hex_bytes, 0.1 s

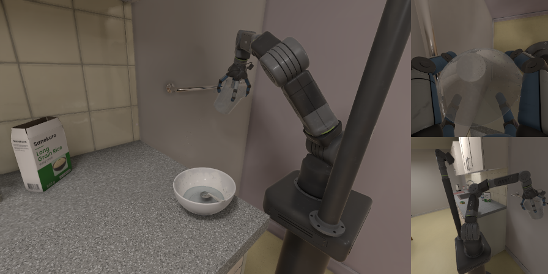R 147 146 1031, -7 92 37, -6 37 -93, 108, tips 0 -62 147, 64 0 147, 0 61 147, -68 0 147. Camera 1253, 2 36 93, 100 -6 0

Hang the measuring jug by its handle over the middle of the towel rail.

7EB80484B8207DD80E610800800800800800800800800800800800800
